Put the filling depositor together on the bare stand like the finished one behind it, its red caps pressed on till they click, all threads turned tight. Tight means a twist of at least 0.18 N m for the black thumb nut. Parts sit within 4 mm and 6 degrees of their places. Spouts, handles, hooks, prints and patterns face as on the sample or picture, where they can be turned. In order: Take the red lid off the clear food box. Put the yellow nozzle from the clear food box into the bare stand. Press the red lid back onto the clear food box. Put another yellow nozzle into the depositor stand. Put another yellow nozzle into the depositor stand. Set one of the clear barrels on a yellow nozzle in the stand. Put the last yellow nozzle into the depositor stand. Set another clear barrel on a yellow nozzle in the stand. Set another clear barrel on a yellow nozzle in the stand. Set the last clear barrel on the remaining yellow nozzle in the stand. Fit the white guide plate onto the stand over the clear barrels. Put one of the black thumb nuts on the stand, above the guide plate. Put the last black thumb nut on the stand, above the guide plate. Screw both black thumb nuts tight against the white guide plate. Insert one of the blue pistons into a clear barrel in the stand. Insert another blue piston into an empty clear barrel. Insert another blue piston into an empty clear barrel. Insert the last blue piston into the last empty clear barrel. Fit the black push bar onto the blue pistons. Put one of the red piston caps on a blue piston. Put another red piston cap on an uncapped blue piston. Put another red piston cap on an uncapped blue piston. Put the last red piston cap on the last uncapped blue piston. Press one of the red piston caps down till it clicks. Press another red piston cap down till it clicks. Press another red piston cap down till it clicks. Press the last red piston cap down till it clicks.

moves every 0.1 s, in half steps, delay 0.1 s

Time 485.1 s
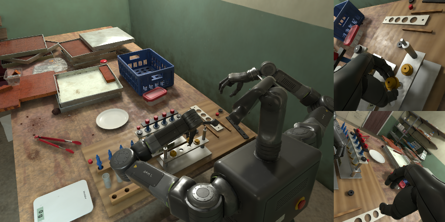C538 R579654483466594506408466517040t514520624i524575626m506575625r490540566l479539559e679647441 L530690434500600492500492400027t515475624i524432625m506433625r490457556l478458551e464661373

hold
L499500498t501488497
L500506496509500505500t501490498i499506499
L499514492516500511500t500492499i499505499m500504499
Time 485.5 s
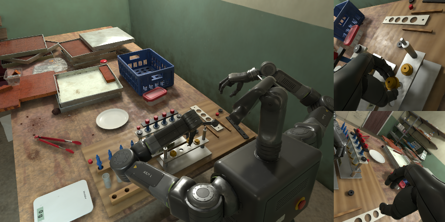C538 R580654483466594506408466517040t514520624i524575626m506575625r490540566l479539559e679647441 L530691434500600493500493400026t515474624i524432625m506433625r490457556l478458551e464662373

L500524491515500509500t500493499
L500530496t500494499i500504499m501503500
L499528498t500496499i500503499m501502500r500500501l501501501
L499520498t500497499i500502499r500501503l501501502
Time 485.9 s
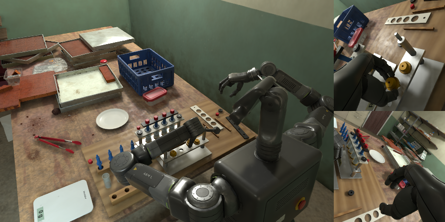C538 R580654483466594506408466517040t514520624i524575626m506575625r490540566l479539559e679647441 L530695433495600501500501400027t515475624i524433626m506433626r490457556l478458551e464665371

L499508498t500497499m500501499r500501504l501501503
Lt501498500i499501500r500501504l500501503
Lt501495499i499502500m500502499l500501503
Lt501490498i499504499m500504499r500501500l500500501
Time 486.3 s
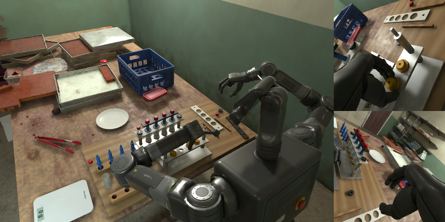C538 R580654483466594506408466517040t514520624i524575626m506575625r490540566l479539559e679647441 L530698433495600501500501400029t515476624i524432625m507433625r490458560l479460554e464666370

Lt501489498i499505499r500500497l500499498
Lt500495499i500503499m500502499r500500499l500500499
Lt500501500i500499500m500500499r500500501
Lt500502500m500499500
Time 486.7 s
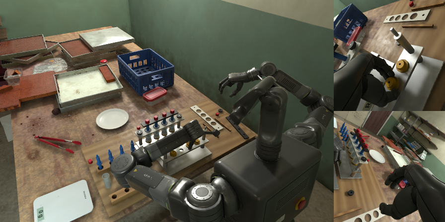C538 R580654483466594506408466517040t514520624i524575626m506575625r490540566l479539559e679647441 L530698433495600500500500400027t515475624i524432625m507433626r490459559l478460554e464666370

Lt500503500i500498500m500498500l500500501
Lt500503500i500497500m500497500
Lt500503500i500497500m500497500
Lt500503500i500495500m500495500r500500502l501500502
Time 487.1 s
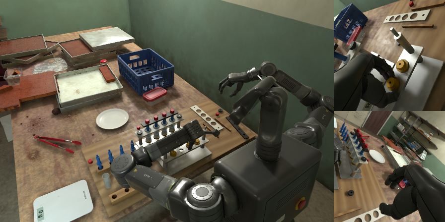C538 R580654483466594506408466517040t514520624i524575626m506575625r490540566l479539559e679647441 L530698433495600500500500400033t515478624i524430625m507430625r490459561l478460555e464666370

Lr500501503l501501503
Li500498500r500501503
Lr500501503l501501502
L499480498m500499500r500500502l500500502
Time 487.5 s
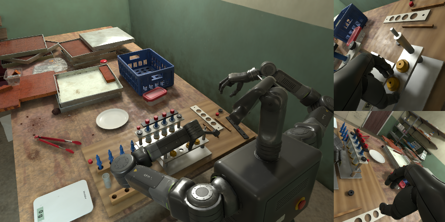C538 R580654483466594506408466517040t514520624i524575626m506575625r490540566l479539559e679647441 L530698433495600500500500400040t515481624i524425625m507426625r490460564l479461557e464666370

L498450496
L484420489r500500501
L464408479e471446484
L439414466501502497500
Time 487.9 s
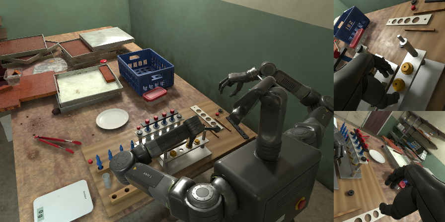C538 R580654483466594506408466517040t514520624i524575626m506575625r490540566l479539559e679647441 L529690433495600501500501400041t515481624i524425625m507425625r490460566l478461559e463662371

L420430457
L408450449501502497500
L402466447
L399480444501502497500
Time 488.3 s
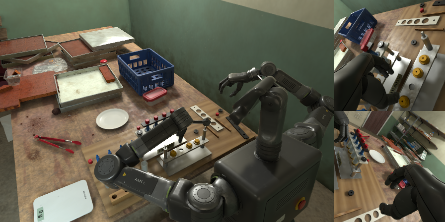C538 R579654483466594506408466517040t514520624i524575626m506575625r490540566l479539559e679647441 L512675424497600502499502400041t515481624i524425625m507425625r490460566l478461559e451654353

L397492445
L397506445501502497500
L400520446501502497500
L405540448501502497500e497496366
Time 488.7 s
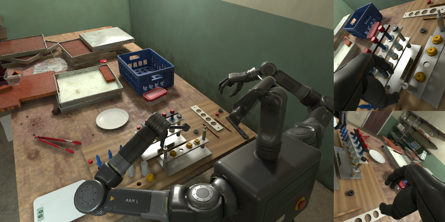C538 R580654483466594506408466517040t514520624i524575626m506575625r490540566l479539559e679647441 L494674415498600502498502400041t515481624i524425625m507425625r490460566l478461559e446654333

L417560456501502497500
L437580467
L465596480
L487580490
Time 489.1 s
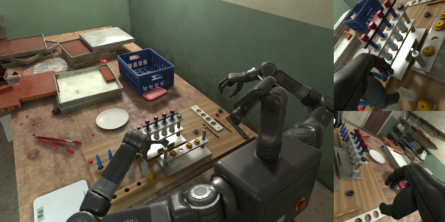C538 R579654483466594506408466517040t514520624i524575626m506575625r490540566l479539559e679647441 L478685406500600503496503400041t515481624i524425625m507425625r490460566l478461559e447654309

L498544496
hold
hold
hold
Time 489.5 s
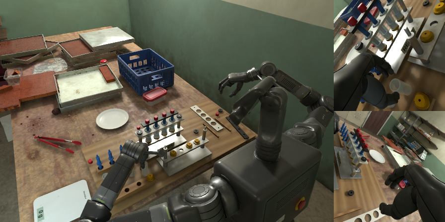C538 R579654483466594506408466517040t514520624i524575626m506575625r490540566l479539559e679647441 L476696405500600503496503400041t515481624i524425625m507425625r490460566l478461559e448656306

L501514497
L501530497t500498500i500503500m500503500
L500530496t500495500i500505500m500505500
L499516498i500505500m500505500
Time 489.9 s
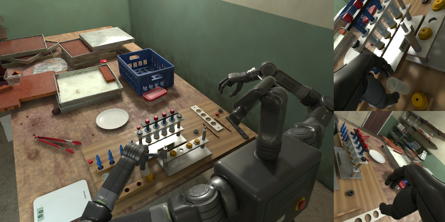C538 R579654483466594506408466517040t514520624i524575626m506575625r490540566l479539559e679647441 L476700405500600503496503400038t515480624i524427625m507426625r490460566l478461559e448657306

Lt500496500i500505500m500505500
Lt500497500
Lt501491498i499505499m500505498r500500499l501500499
Lt502479494i499510497m499510496r500500497l501500497
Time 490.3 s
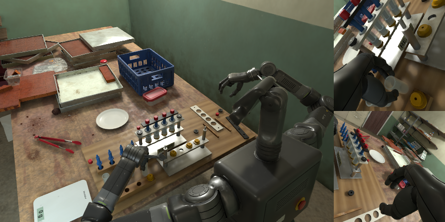C538 R579654483466594506408466517040t514520624i524575626m506575625r490540566l479539559e679647441 L476701405500600503496503400028t515475624i524433625m507432625r490460566l478461559e449658305

Lt502475492i498513496m499512495
L501486497t502478494i499511497m499511497r500500497l501500497
L501464497t502480494r500500497l501499498
L499432498t501483495i499510497m500509497l501499498
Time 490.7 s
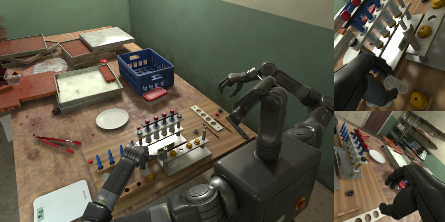C538 R579654483466594506408466517040t514520624i524575626m506575625r490540566l479539559e679647441 L476700405500600503496503400024t515472624i524434625m506433625r490460562l479461556e448658305

L502402499t501487497i499507499m501506498r500500497l500500498
L505382502t500492498i499505499m501504499l500500498
L513378505t500494499i499503499m500503499r500499497l500500498e488470542
L527384512t500496499i499502499m500502499l500499498
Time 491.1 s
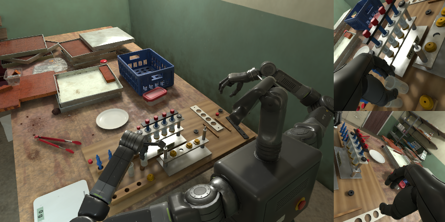C538 R579654483466594506408466517040t514520624i524575626m506575625r490540566l479539559e679647441 L476681405500600503496503400025t515473624i524434625m507433625r490460559l479460553e447654308

L549394522t501497499m500501499l500499499
L570414535499498498500t501498500i500501500r499499501l500499501
L588436546t501496499i500502500m500502500l500500502
L600462552t501492498i499504499m500504499l500500501
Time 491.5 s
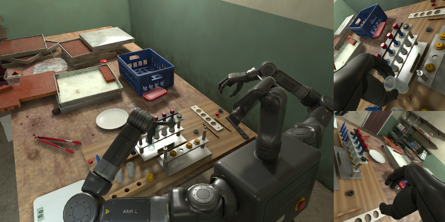C538 R579654483466594506408466517040t514520624i524575626m506575625r490540566l479539559e679647441 L487661411501600503497503400027t515475624i524433625m506433625r490459558l478459553e445649324

L605484554t500490498i499505499m500505499r500499499l500500499
L605500554501498502500r500499498e531482620
L605512554r500499498l500499498
L605522554t501493498m500504499r500499498
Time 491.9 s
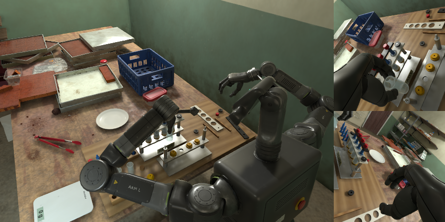C538 R579654483466594506408466517040t514520624i524575626m506575625r490540566l479539559e679647441 L508659422500600503498503400025t515474624i524434625m506433625r490458558l478459552e449645349

L601532551502498499500t501495499i500503499m500503499
L601540550502498499500t501496499i500502499m500502499r500500501l501501501
L596548549t500497500r500501502l501501502
L585560543t500496499r500501503
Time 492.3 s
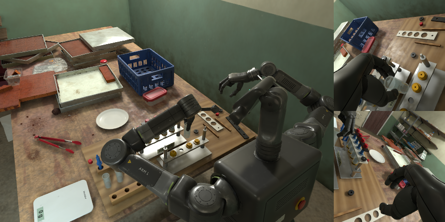C538 R580654483466594506408466517040t514520624i524575626m506575625r490540566l479539559e679647441 L528666433500600503499503400026t515474624i524434625m506433625r490457557l478459552e460645371

L567570534t500492499i499503500m500504499e548530549
L544558520t501491498r500500499
L520530506i499504499r500499498l500499499
Lt501494499i500504499m500503499
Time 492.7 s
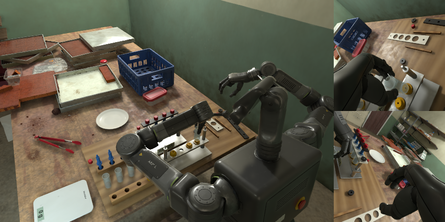C538 R580654483466594506408466517040t514520624i524575626m506575625r490540566l479539559e679647441 L540678439500600503499503400025t515474624i524434625m507433625r490458558l478459553e470651381

Lt500496499i500503499
Lt500497500i500502500m500502500r500501501l501501501
L497498499500498500500t500498500i499501500r500501503l501501502
L497502499m500501500r500501503l501501503
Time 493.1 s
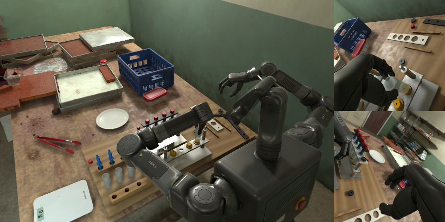C538 R580654483466594506408466517040t514520624i524575626m506575625r490540566l479539559e679647441 L540679439500600503499503400026t515475625i524434625m507433626r490458558l478459553e470651382

L496506500t500498499r500501503l500501503
L497510497r500501503
L497510497i500501500l500501502
L501512497t500498500r500500502
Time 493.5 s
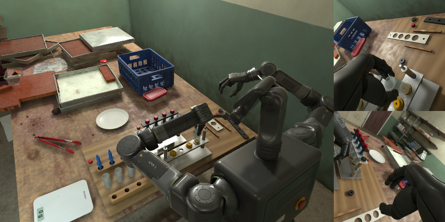C538 R580654483466594506408466517040t514520624i524575626m506575625r490540566l479539559e679647441 L540680440500600503500503400027t515475624i523434625m507433626r490459562l478460556e470652381

L501514497t500497500
Lt501496499
L499502498t501497499r500500499
hold
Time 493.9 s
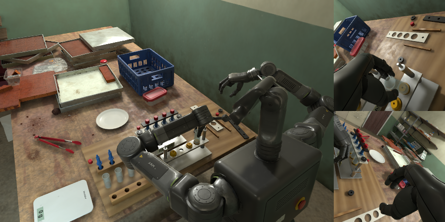C538 R580654483466594506408466517040t514520624i524575626m506575625r490540566l479539559e679647441 L540683440500600503500503400027t515475624i524434626m507433626r490459563l478461557e470654381

Lt500498500
Lt500496499i500502499m500502499
Lt500498500i500501500m500501500
Lt500499500i500499500m500499500
Lt500501500
Lt500502500i500498500m500498500
Lt500503500i500497500m500497500
Lt500503500i500497500m500497500
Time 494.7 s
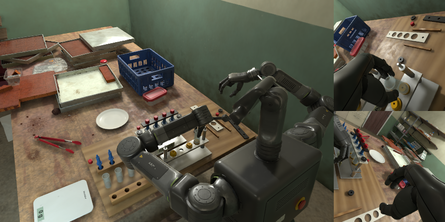C538 R580654483466594506408466517040t514520624i524575626m506575625r490540566l479539559e679647441 L540683440500600503500503400030t515476624i524432626m507431626r490459563l478461557e470654381

Lt500504500i500494500m500495500r500500502l500500501
Lt500502500l500500502
Lr500500502
Lr500500502
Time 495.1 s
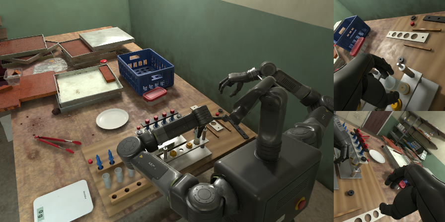C538 R580654483466594506408466517040t514520624i524575626m506575625r490540566l479539559e679647441 L540683440500600503500503400039t515480624i524426626m507426626r490459565l478461559e470654381

L496482495t500502500i500498500m500498500l501500501
L491452491500498500500
L472432475498492501500i500499500
L446436452496484500500
L423452434496478500500e450472446
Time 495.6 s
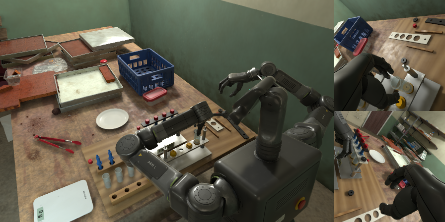C538 R580654483466594506408466517040t514520624i524575626m506575625r490540566l479539559e679647441 L538676438499600502502502400042t515481624i524424626m507424626r490459566l479461560e469650381

L413468427496476500500e441480432
L408478425496476500500
L407490423495474498500
L410498424495474498500e446480397
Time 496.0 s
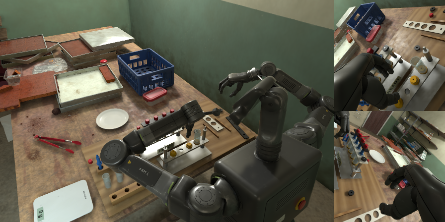C538 R579654483466594506408466517040t514520624i524575626m506575625r490540566l479539559e679647441 L519668423500600500520500402043t515482624i524424626m507424626r490459566l479461560e455646364

L410508424493474499500e451476388
L410518426495474498500
L413532427495476498500
L417546430495478498500
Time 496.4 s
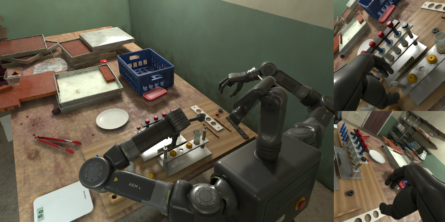C538 R580654483466594506408465517040t514520624i524575626m506575625r490540566l479539559e679647441 L504670410502600497535496406043t515482624i524424626m507424626r490459566l479461560e448644346

L424560437496480500500
L436576445496482500500
L448592457497484499500
L465602470497490499500
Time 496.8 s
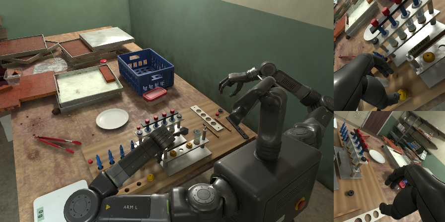C538 R579654483466594506408466517040t514520624i524575626m506575625r490540566l479539559e679647441 L488682397503600494548493413043t515482624i524424626m507424626r490459566l479461560e445649322

L479604481500494500500
L491582491
L498544495
hold
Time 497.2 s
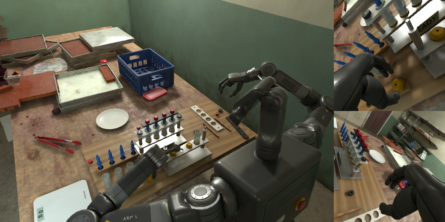C538 R579654483466594506408466517040t514520624i524575626m506575625r490540566l479539559e679647441 L483701393504600493553492415043t515482624i524424626m507424626r490459566l479461560e447655311

hold
hold
L500512500
L499526498t500497500i500504500m500503500
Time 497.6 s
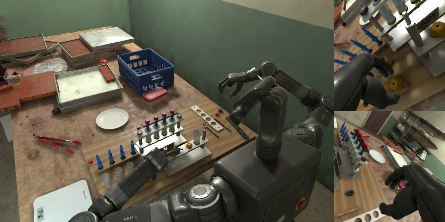C538 R579654483466594506408466517040t514520624i524575626m506575625r490540566l479539559e679647441 L483703393504600494553493415043t515482624i524424626m507424626r490459566l479461560e447656311

L501528497t500495500i500506500m500506500
L501516497i500506500
Lt500496500i500505500m500505500
Lt500501500i500501500m500501500
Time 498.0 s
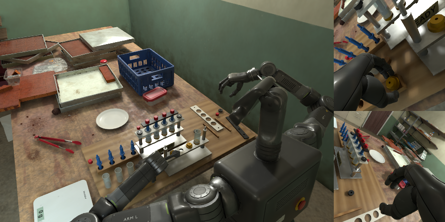C538 R579654483466594506408466517040t514520624i524575626m506575625r490540566l479539559e679647441 L483708393504600494553492415034t515478624i524429626m507429626r490459566l479461560e447658310

L501500497t501494499i499504499m500504499r500500499l500500499
Lr500500498l500500498
Lt501494499i500505499m500504499r500500497
L501498497t500495499l500500498
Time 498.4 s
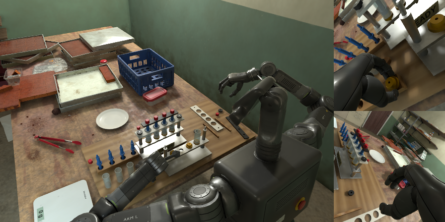C538 R579654483466594506408466517040t514520624i524575626m506575625r490540566l479539559e679647441 L483708393504600494553493415030t515475624i523431625m507431625r490459565l479461559e447658310

L501494497
L501484497m499504499
L501468497t500495499i499505499r500500499
L499450498t500492499i499505499m500505499l500499499
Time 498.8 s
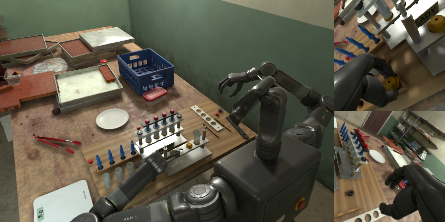C538 R579654483466594506408466517040t514520624i524575626m506575625r490540566l479539559e679647441 L483707393504600494553492415028t515475624i524432625m506431625r490460563l479461557e447658310

L500434500t500491498i499506499m500505498r500499498l500499498
L504414505498502501500t501489498m500506498
L513398510500504500500t501488497i499507498r500499498l500500498
L523392518500510500500t501486497m500507498r500499497l500499498e492464556
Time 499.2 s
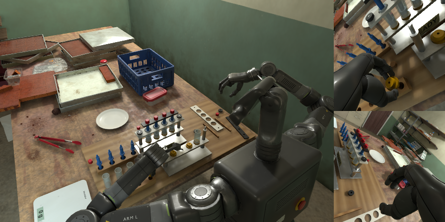C538 R579654483466594506408466517040t514520624i524575626m506575625r490540566l479539559e679647441 L483695393504600493552492415027t515475624i524433625m506432625r490459561l478460555e446654312

L534396529500516500500t501487497i499507498l501499498e493462573
L547408543500522500500t501488498i499506499m500506499r499499497l501499498e498466595
L560424557500526500500t500489498m500505499l500499498e505472611
L571448567500530500500t500491498i499505499m500504498r500499498
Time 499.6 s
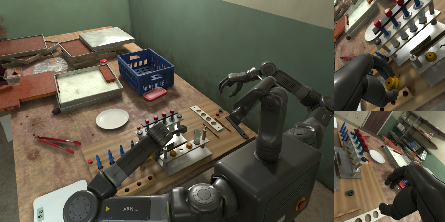C538 R579654483466594506408466517040t514520624i524575626m506575625r490540566l479539559e679647441 L490674399503600493544493410027t515475624i524433625m506433625r490458558l479459553e445647326

L581472574500534500500t500493498i500504499m500503498
L582500573500536500500t500495499i500503499m500503499r500500501l500501500
L582524573502536499500t500496500m500502500r500501502l501501502
L573548566502532499500t500495499
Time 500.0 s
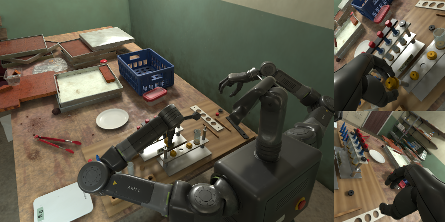C538 R580654483466594506408466517040t514520624i524575626m506575625r490540566l479539559e679647441 L505668413501600492522492403028t515475624i524433625m506432625r490457557l478458551e449645350

L563570558502528499500t501493499m500503499
L547584543502522499500t501495499i499502500m500502499r500500501e521548532
L528590525502514499500t500496499r500501501l500501501e513550510
L513574510r500501502l500501502e505542498
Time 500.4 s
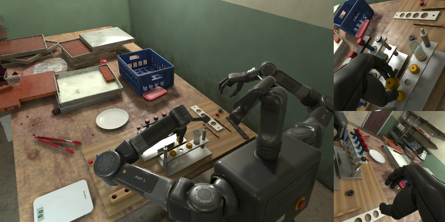C538 R580654483466594506408466517040t514520624i524575626m506575625r490540566l479539559e679647441 L518680426500600492503492400028t515476625i524433625m506432625r490458559l479459553e455652362

L503542503502502499500t500497500m500501500r500501502
Lt500496499
L499498498t500495499m500502499
Lt500496499m500502499
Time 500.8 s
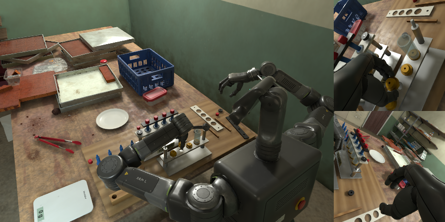C538 R580654483466594506408466517040t514520624i524575626m506575625r490540566l479539559e679647441 L520690427500600492500492400029t515476624i523433626m506432626r490459561l478460555e456658362

hold
Lt500495499
L498502496501500497500t500493498i500503499m500503499r500500499
L497510497503500492500t500492498i500504499r500499498l500499499
